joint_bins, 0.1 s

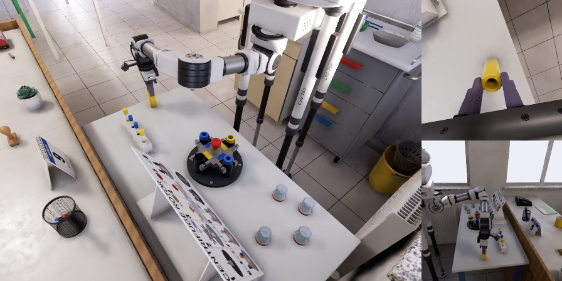R joints -1 104 97 108 79 79 -83, 527 -382 89, -1 0 -100, -39 -92 1, 30. Torso joints 612. Base. Camera 1035 432 774, -51 -44 -74, -68 74 2

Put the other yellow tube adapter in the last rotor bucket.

127 130 125 128 125 130 129 59 128 128 128 128
